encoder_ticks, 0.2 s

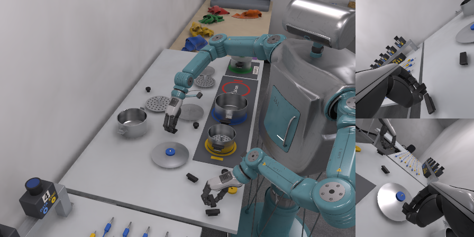R joints 68 61 -83 102 81 -30 -10, 507 -221 939, 12 13 -98, 67 72 18, 13, tips 15 31 124, 21 59 125, 4 60 125. L joints 78 52 -107 127 13 -71 95, 450 186 925, 18 0 -98, -98 3 -18, 14, tips 15 -34 124, 21 -62 125, 4 -63 125. Torso joints 361. Base. Camera 728 829 1796, -18 -78 -60, -97 23 0
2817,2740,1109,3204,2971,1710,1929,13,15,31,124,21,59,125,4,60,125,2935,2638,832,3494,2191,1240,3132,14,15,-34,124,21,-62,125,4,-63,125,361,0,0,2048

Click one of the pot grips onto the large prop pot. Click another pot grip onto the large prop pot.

2807,2801,1110,3259,3039,1710,1844,1,16,43,120,20,51,122,4,56,123,2954,2716,795,3516,2171,1402,3026,1,16,-45,120,20,-55,122,4,-60,124,361,0,0,2048
